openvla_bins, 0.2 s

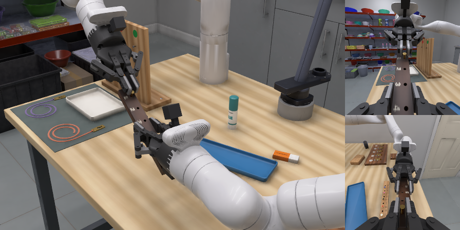R -95 -71 915, 45 80 -40, -85 23 -47, 9. L -50 28 871, -52 -38 77, 86 -25 45, 29. Camera 592, -1 -88 -48

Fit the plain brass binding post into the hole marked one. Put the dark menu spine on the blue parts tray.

127 129 130 128 128 128 0 128 128 128 130 128 129 0
